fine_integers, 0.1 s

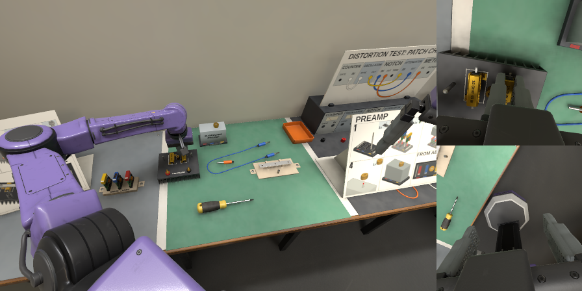R 477 -107 385, 0 0 -100, 0 -100 0, 94. L 450 468 57, 14 12 -98, 72 -70 2, 14. Base. Head 36 46. Camera 115 47 624, 56 41 -72, 59 -81 0
47659,-10735,38496,-31413,24,-16,9400,45017,46762,5689,-28278,-11993,-2719,1376,0,0,0,6266,7994

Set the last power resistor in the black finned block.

47704,-10714,38479,-31416,25,-14,9400,45007,46775,5559,-28277,-11992,-2691,3684,2,0,-4,6263,7993
